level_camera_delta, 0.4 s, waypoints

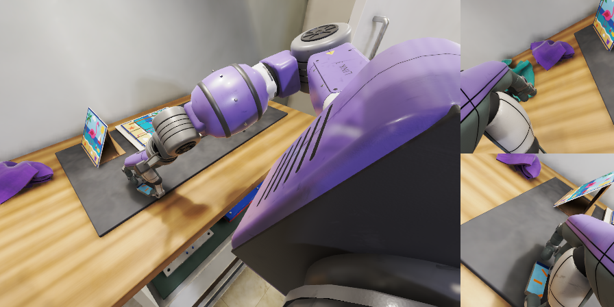R -214 386 317, -10 99 -12, -86 -3 51, 31, tips 16 15 107, 16 78 107, 7 44 74, -10 40 66. L -305 198 122, 0 100 0, 87 0 -49, 96, tips 15 12 123, 21 -106 124, 4 -106 125, -13 -107 122. Base. Head -61 40. Camera 404, 0 64 77, 100 0 0

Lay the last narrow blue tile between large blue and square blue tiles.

R500503500500500501501t500500500i500500500m500500500r500500499 L500500500 B500500500
